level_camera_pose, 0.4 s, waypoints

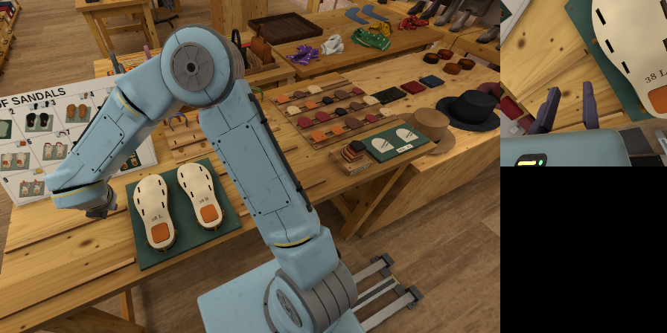R -359 542 319, -20 93 31, 98 20 6, 36. Base. Camera 626, 0 77 64, 100 0 0
R410636330480593531598520506036 B500500500

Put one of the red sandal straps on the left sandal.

R425635363483595526592524471036
